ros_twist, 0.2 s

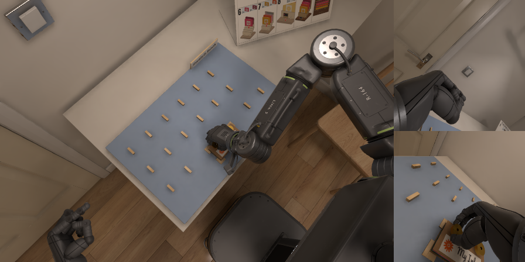R 442 -59 46, 1 0 -100, 100 -4 0, 17, tips 12 24 104, 20 53 105, 6 54 105, -9 36 47, -18 35 43. L 504 290 340, 25 -97 1, -97 -25 1, 0, tips 18 -37 67, 15 -40 105, 5 -37 63, -8 -34 56, -19 -32 50. Camera 342 179 868, 20 -26 -94, -74 -67 3

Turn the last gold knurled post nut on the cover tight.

right_twist: {linear: {x: -0.001, y: 0.000, z: 0.005}, angular: {x: 0.00, y: 0.00, z: 0.00}}
right_gripper: {position: 0.002}
right_thumb: {thumb_x: -0.005, thumb_y: -0.015, thumb_z: 0.005}
right_index: {index_x: -0.003, index_y: 0.006, index_z: 0.001}
right_middle: {middle_x: -0.001, middle_y: 0.005, middle_z: 0.004}
right_ring: {ring_x: 0.000, ring_y: 0.000, ring_z: 0.000}
right_little: {little_x: 0.000, little_y: 0.000, little_z: 0.000}
left_twist: {linear: {x: 0.000, y: 0.000, z: 0.000}, angular: {x: 0.00, y: 0.00, z: 0.00}}
left_gripper: {position: 0.000}
left_thumb: {thumb_x: 0.000, thumb_y: 0.000, thumb_z: 0.000}
left_index: {index_x: 0.000, index_y: 0.000, index_z: 0.000}
left_middle: {middle_x: 0.000, middle_y: 0.000, middle_z: 0.000}
left_ring: {ring_x: 0.000, ring_y: 0.000, ring_z: 0.000}
left_little: {little_x: 0.000, little_y: 0.000, little_z: 0.000}
